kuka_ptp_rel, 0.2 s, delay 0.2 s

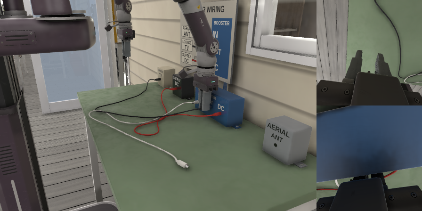R joints -8 70 26 54 -1 30 9, 520 -121 807, -1 -1 -100, 0 -100 1, 12. L joints 30 25 42 93 0 20 -30, 366 368 951, 0 0 -100, -1 -100 0, 30. Torso joints 821. Base. Camera 26 -872 1145, 35 87 -35, 92 -39 -2

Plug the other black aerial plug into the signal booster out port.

R: PTP_REL {A1 0.05, A2 0.50, A3 -0.44, A4 -0.56, A5 0.01, A6 0.50, A7 -0.06}
R: GRIP(0.2)
